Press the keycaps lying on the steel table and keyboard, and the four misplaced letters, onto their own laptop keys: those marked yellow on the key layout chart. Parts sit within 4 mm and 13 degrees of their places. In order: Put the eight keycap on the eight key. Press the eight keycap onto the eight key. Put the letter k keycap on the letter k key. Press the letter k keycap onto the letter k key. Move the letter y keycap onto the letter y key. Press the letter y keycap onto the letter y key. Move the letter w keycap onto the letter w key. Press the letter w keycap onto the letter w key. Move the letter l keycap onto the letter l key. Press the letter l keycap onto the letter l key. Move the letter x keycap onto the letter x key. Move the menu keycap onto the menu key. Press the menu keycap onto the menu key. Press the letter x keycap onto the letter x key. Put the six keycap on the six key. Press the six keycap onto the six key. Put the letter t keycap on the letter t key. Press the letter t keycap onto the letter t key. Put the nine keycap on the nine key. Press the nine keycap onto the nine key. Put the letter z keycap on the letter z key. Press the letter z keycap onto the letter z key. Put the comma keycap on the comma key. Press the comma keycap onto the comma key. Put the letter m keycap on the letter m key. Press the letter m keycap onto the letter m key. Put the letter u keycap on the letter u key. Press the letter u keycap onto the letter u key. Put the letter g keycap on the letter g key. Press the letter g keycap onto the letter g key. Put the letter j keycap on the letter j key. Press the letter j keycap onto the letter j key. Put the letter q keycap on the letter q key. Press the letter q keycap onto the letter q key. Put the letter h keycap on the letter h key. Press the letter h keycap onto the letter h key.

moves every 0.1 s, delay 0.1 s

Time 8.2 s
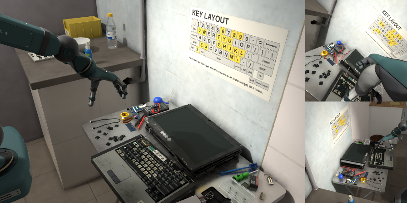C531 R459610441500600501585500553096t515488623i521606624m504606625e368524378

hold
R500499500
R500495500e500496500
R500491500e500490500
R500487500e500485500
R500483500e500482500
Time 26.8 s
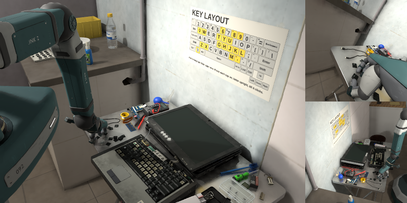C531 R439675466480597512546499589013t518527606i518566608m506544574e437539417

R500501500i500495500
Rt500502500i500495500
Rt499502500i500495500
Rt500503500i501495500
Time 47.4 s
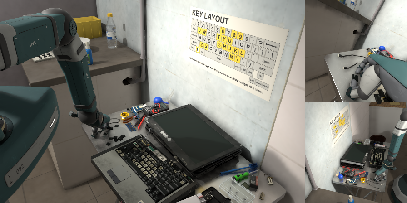C531 R439675477477596516549497587015t518524605i518564608m507543574e436542417

hold
Ri500501501
Rt500502502i500503500
Ri500502500
Rt500503501
Rt500502500
Rt500505500i501495500
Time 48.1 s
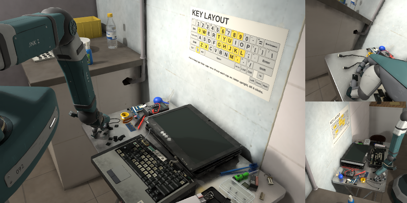C531 R439675477477596515549498587015t518525606i517568608m507543574e436542417

R501502498
R501502497i501495500
Rt499503501i500495500
Ri500495500
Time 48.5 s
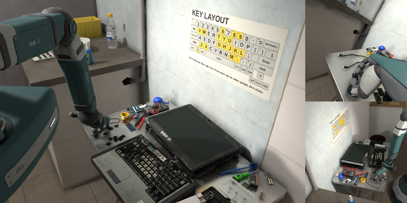C531 R439675476477596515549498587008t519529605i518562608m507543574e436542417

Rt499502501i500495500
Rt499498500i500499499
Rt499501499i500497498m500500498
R499502498m500500497
R498501495t499502500m500500497
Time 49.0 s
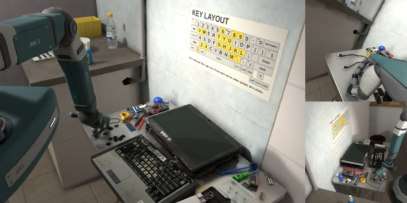C531 R439675476477596515549497587007t518530605i518560608m507543573e436542417

R496501491i501496499m500500497
R494501489
R494502489m500500497
hold
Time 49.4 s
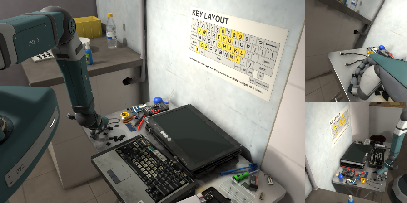C531 R438675473477596516548497587006t518531606i518561608m507543570e436541418

hold
R499502498499500500500i500496498m500501498
hold
hold
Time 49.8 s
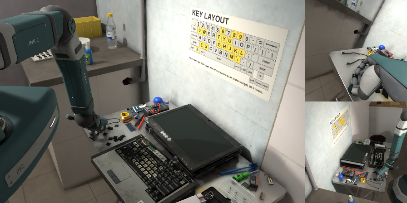C531 R437675472477596515548498588006t518531606i518561608m507544567e435540418

Rt500501500i501497499
R500502498500500500500i500499500
Rt500499500i500501500m500500501
Rt500496501i500503500
R500502499t499494501i499505500
Rt499492502i499508500m500499503
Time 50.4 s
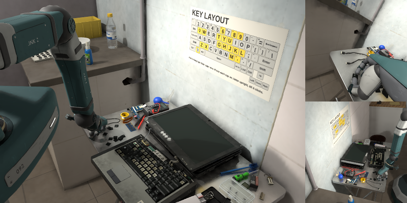C531 R437675472477596515548498588008t518530605i518562608m507544567e435540418

Rt499492502i499508500m500499505
Rt498493501m500499505
Ri500501500m500500504
Rt499499500i500498499
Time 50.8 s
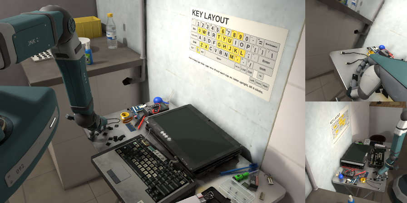C531 R437675472477596515548498588018t517524606i517570608m507543572e435540418

Rt500503500i501496499m500500499
Rm500500497
hold
Ri500499500m500500497
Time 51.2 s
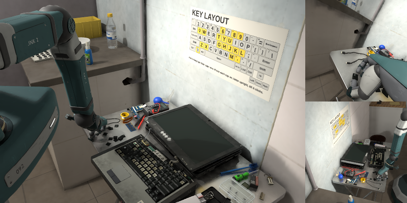C531 R437675472477596515548498588015t518525605i518567607m507543571e435540418

Rt500502501i500499500m500500497
R500501500500499499500t500503501i500496501m500500504
R500501500499496497500t500504501
R500501501497493494500t500504501i500496501
R500500501497490493500t499504501i500495500
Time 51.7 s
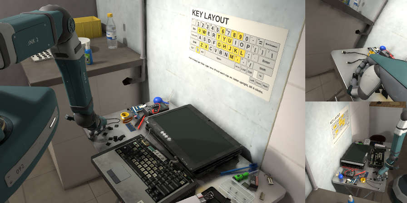C531 R437675472479597513544498590010t518529606i518563608m507543573e435540418

R500500500497490492500i500495500
R500500500497490493500t499503501i500495500
R500500500497491493500t499499500i500499499
R500501500498494496500t500500499i501498498m500500498
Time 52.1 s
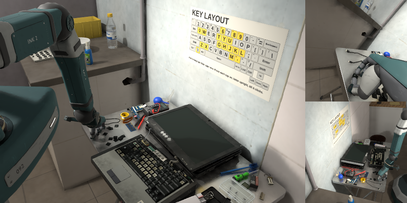C531 R437675472489599506531498595005t518531607i518560609m507543574e435539418

R500502500m500500497
Rt500502499i500497499m500500497
Rm500500497
Rm500500497
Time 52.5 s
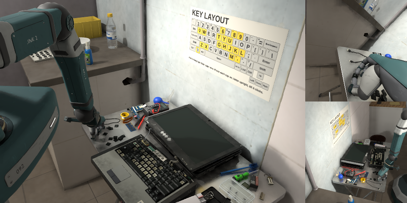C531 R438675472491600504527499596006t518531606i518560608m507543571e435539418

hold
hold
hold
R500498500
R500494500
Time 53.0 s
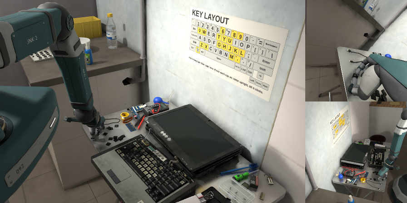C531 R438675472491600504527499596006t518531606i518560608m507543569e435539418

R500485500
R500479500
R500484500
hold
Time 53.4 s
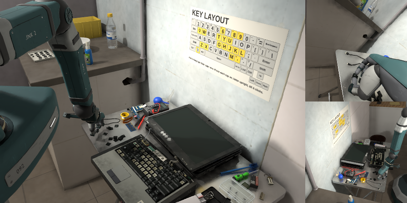C531 R438669472491600504527499596005t518531607i518560608m507543569e435533417

hold
hold
R511487489500502500500
R523477477500505500500
